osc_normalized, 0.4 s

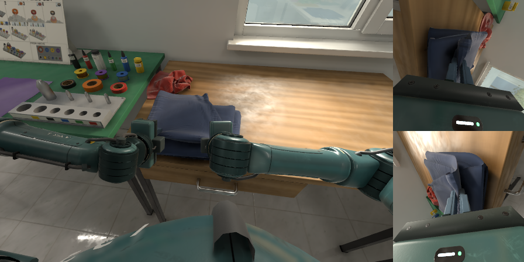R 436 6 821, 73 11 -67, -66 -11 -74, 8. L 434 178 824, 84 1 -54, 54 1 84, 9. Base. Head 9 46. Camera 109 12 1192, 69 11 -72, 15 -99 0

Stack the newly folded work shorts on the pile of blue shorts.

[-0.054, -0.006, -0.045, -0.003, 0.000, 0.013, 0.90, -0.055, -0.003, -0.051, -0.013, -0.010, -0.001, 0.92, 0.000, 0.000, 0.000, 0.000, 0.000]
